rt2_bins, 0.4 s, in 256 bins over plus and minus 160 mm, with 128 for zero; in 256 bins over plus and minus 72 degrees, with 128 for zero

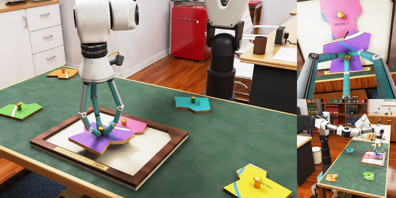R 733 -88 58, -1 0 -100, 62 79 0, 6, tips 0 -8 197, 9 6 198, -8 5 198. Base. Camera 1287 372 471, -79 -45 -41, -50 87 0

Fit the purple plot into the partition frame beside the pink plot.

0 129 127 126 128 129 127 177 128 128 128 128 128 128 128 128 128 128 128 128
